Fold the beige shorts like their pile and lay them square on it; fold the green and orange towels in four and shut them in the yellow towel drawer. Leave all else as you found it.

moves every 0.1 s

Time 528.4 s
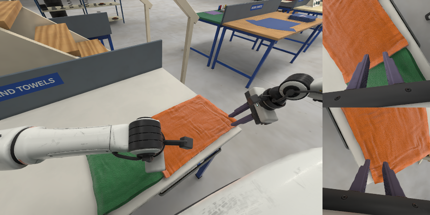C545 R584617348481594529499470595035e635520273 L502616311509594534510533406033e422550274 E476546

R483491495494517500500 L492492519499512506500
R482492495494516500500 L493492519498512506503
R482491494494516500500 L493492519498512506500
R483491494494516500500 L493492518499511506500
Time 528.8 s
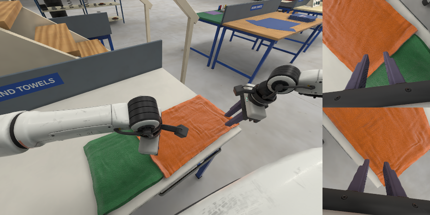C545 R576613346488596524522479595035e634524278 L499612320506595530489531405036e423544275 E476546

R489494496496511500500 L495495512499507504500
L498498504500503501500
hold
hold
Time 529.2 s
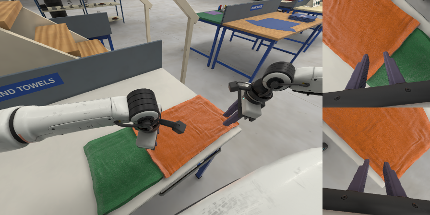C545 R574612345490597523529481594035e634526280 L498611322505595530484530406036e424542276 E476546

hold
hold
R500500500
L499501500
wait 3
R499500500
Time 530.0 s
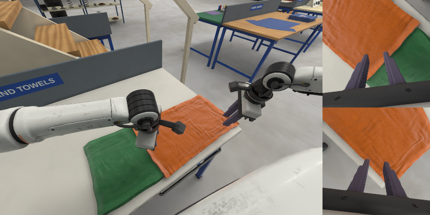C545 R574612345490597522528481594035e634526280 L498612322505595530485530406036e424543275 E476546

R498500501 B500500499
L499500500 B500500498
R499500501 B500500496
R498500501 L498500500500499500500 B500500495
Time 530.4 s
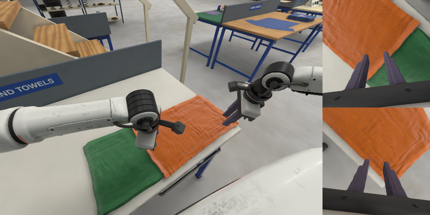C545 R574612345490597522528481594035e634526281 L497612322505595530485530406036e423543275 E476546

R497500501500499500500 L497500500 B500500494
R495500502 L496500500500499500500 B500500493
R494500503500499500500 L496500500500499500500 B500500491
R494500503500499500500 L495500499500498500500 B500500490
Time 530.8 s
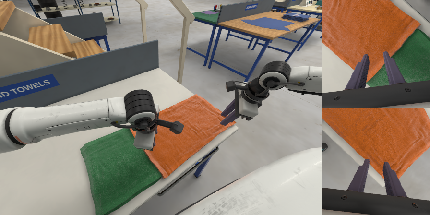C545 R572612346489597522527481594035e633528282 L496612321505595530486530406036e422543275 E476546

R493500503500498500500 L494500499 B500500488
R492500504500498500500 L493500499500498500500 B500500487
R491500505500498500500 L492500499500498500500 B500500486
R489500506500497500500 L491500498500498501500 B500500486
